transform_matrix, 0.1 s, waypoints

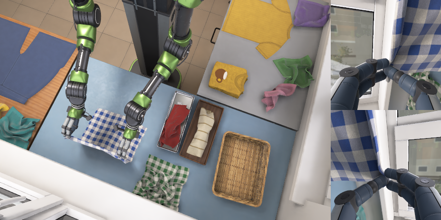R 624 -143 233, 97 0 -22, 22 0 97, 0, tips 0 -6 143, 12 6 144, -12 7 144. L 624 140 233, 97 0 -22, -22 0 -97, 0, tips 0 6 142, 12 -3 144, -12 -5 144. Base. Camera 579 332 1268, -22 -7 -97, -35 94 1
right matrix: 0.005 0.224 0.975 0.624 1.000 -0.001 -0.005 -0.143 0.000 0.975 -0.224 0.233; gripper: 0.000; thumb: 0.000 -0.006 0.143; index: 0.012 0.006 0.144; middle: -0.012 0.007 0.144
left matrix: 0.001 -0.223 0.975 0.624 -1.000 0.001 0.001 0.140 -0.001 -0.975 -0.223 0.233; gripper: 0.000; thumb: 0.000 0.006 0.142; index: 0.012 -0.003 0.144; middle: -0.012 -0.005 0.144
base: 0.000 0.000 0.000

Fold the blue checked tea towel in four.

right matrix: 0.005 0.223 0.975 0.619 1.000 -0.002 -0.005 -0.143 0.001 0.975 -0.223 0.233; thumb: 0.000 0.007 0.135; index: 0.012 -0.004 0.139; middle: -0.012 -0.004 0.139
left matrix: 0.000 -0.222 0.975 0.619 -1.000 0.001 0.001 0.140 -0.002 -0.975 -0.222 0.233; thumb: 0.000 -0.008 0.135; index: 0.012 0.007 0.139; middle: -0.012 0.005 0.139
base: 0.003 0.000 0.001
